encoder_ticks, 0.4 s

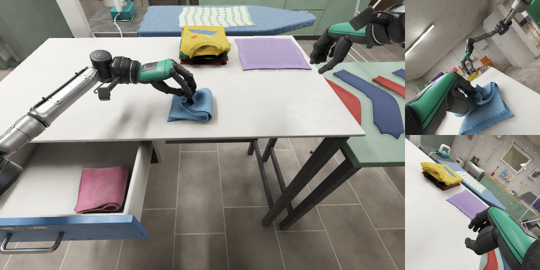R joints 80 68 -63 95 74 -53 19, 619 -314 1011, 18 11 -98, 96 18 20, 22, tips 15 28 124, 21 65 126, 4 65 126, -12 67 122, -28 69 109. L joints 64 31 -52 63 133 -70 -84, 574 43 944, 0 -67 -74, 1 74 -67, 0, tips 7 -46 121, 22 -53 125, 3 -63 128, -13 -54 122, -28 -54 110. Torso joints 236. Base. Head 0 42. Camera 141 0 1283, 65 0 -76, 0 -100 0
2954,2817,1328,3134,2887,1448,2265,22,15,28,124,21,65,126,4,65,126,-12,67,122,-28,69,109,2775,2398,1457,2767,3565,1256,1097,0,7,-46,121,22,-53,125,3,-63,128,-13,-54,122,-28,-54,110,236,0,0,2048,2047,2526

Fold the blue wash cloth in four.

2953,2817,1327,3133,2887,1449,2264,23,15,28,124,21,65,126,4,65,125,-12,67,122,-28,68,109,2798,2430,1417,2809,3541,1283,1135,22,18,-26,125,20,-66,126,4,-63,125,-12,-66,121,-28,-65,110,236,0,0,2048,2046,2526
